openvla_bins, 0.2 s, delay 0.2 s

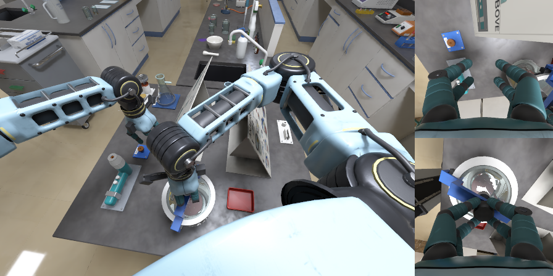R -57 143 441, 0 58 82, -21 -80 56, 9, tips 19 -13 128, 19 13 128, -19 12 128, -19 -12 128. L -201 3 546, 0 58 81, 95 25 -18, 38, tips 18 27 131, 19 -27 131, -19 -27 131, -19 27 131. Base. Camera 1542, 0 -58 -82

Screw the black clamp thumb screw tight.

128 128 128 128 179 202 0 128 128 128 128 128 128 128 128 128 128 128 128 128 128 128 128 128 128 86 128 128 128 128 128 128 128 128 128 128 128 128 128 128 128
